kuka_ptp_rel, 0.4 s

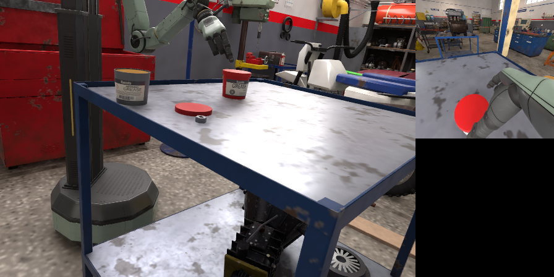R joints 32 16 112 -14 -83 61, 594 -348 1027, 53 4 -85, 6 -100 -1, 83, tips 20 -14 147, 20 125 148, 8 53 89, -13 48 80. Torso joints 701. Camera 557 -1479 1092, -1 94 -33, 99 4 10

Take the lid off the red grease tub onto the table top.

PTP_REL {A1 -1.56, A2 -0.28, A3 -6.47, A4 -1.40, A5 6.66, A6 3.17}
GRIP(83.5)
